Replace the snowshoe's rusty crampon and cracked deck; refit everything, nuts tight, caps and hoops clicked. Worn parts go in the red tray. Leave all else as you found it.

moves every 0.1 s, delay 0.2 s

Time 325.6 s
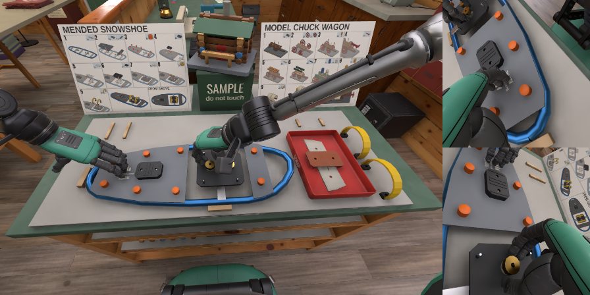C551 R488601317500600500411500545031t515524625i524570625m507570625r490540566l479540559e573498291 L411602311477597500403477494096t515529614i521378614m504378615r487377611l471381590e369527239 E497543

R500499503501492500500e491492498
R499500502500491500500e510511504
R499501500499490500500
R500502499499490500500
R500501500500490500500
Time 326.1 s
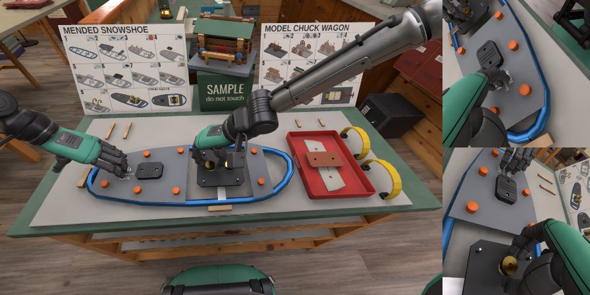C551 R488601317500600500404500530031t515524625i524570625m507570625r490540566l479540559e573499292 L411602311477597500403477494096t515529614i521378614m504377615r487377611l471381590e369527239 E497543

R499501500500486500500e528540505
R498501500500476500500e530560506
R500501500499466500500e520568507
R501500501499458500500e502559508
R500501500499450501500
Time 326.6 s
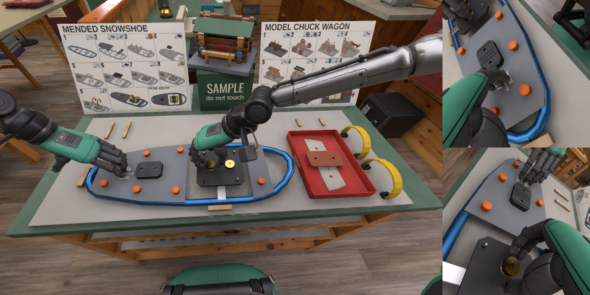C551 R488601317500600500400500500031t515524625i524570625m507570625r490540566l479540559e586523295 L411602311477597500403477494096t515529614i521378614m504377615r487377611l471381590e369527239 E497543

R498501500500445501500e467526516
R498500500500443501500
R498500501500443500500e450507516
R498500501500444499500
R498499500501444499500e446499510
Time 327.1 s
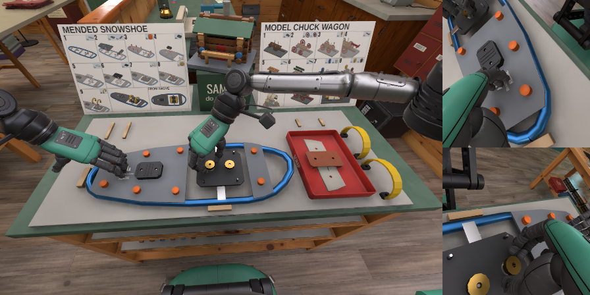C551 R489601317499600500439499421031t515524625i524570625m507570625r490540566l479540559e570537302 L411602311477597500403477494096t515529614i521378614m504378615r487377611l471381590e369527239 E497543

R499500500501443499500e449493506
R499500501501443499500e453489502
R499500502501443499500
R499499502501443499500e467489498
R500500501502443499500
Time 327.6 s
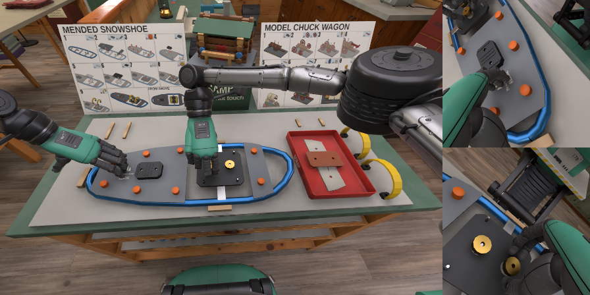C551 R488601317498600499533499406031t515524625i524570625m507570625r490540566l479540559e547536304 L411602311477597500403477494096t515529614i521378614m504378615r487377611l471381590e369527239 E497543

R500500502502454498500
R500500502502474498500
Lm500503502
hold
hold
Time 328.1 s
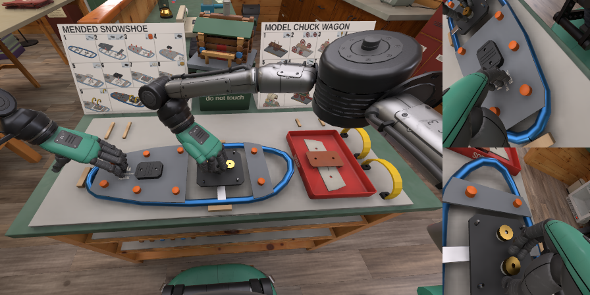C551 R488601317499600499588500452031t515524625i524570625m507570625r490540566l479540559e540532304 L411602311477597500403477494096t515529614i521378614m504377615r487377611l471381590e369527239 E497543

R500500501500501500500t500506500i500495500m500495500
hold
R500500500500502500500t500506500i500495500m500495500e499497500
R500500500500505500500t500500499i500495500m500495500
R499500501500522500500i500495500m500499500
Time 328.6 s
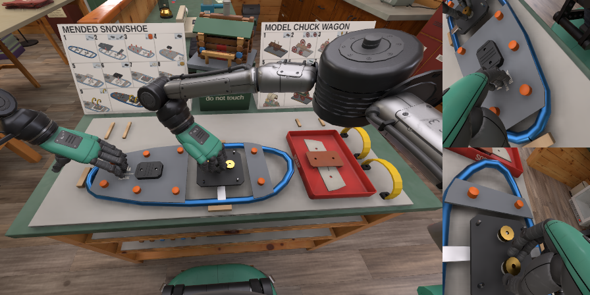C551 R489601317500600499587500451022t515528625i524565625m507565625r490540566l479540559e540532304 L411602311476597500403477494096t515529614i521378614m504377614r487377611l471381590e369527239 E497543

R499501501500541500500i499495500e513509501 Lm499503503
R499501501500552500500t500505499i499498499m500496498
R499501500500555500500t501514497i498494498m499492497r500500497l500500498e528507502
R499501500500556500500t502522494i498490496m499488496
R499500501500556500500t502522493i498489496m499489496r500500497l501500497e542503499
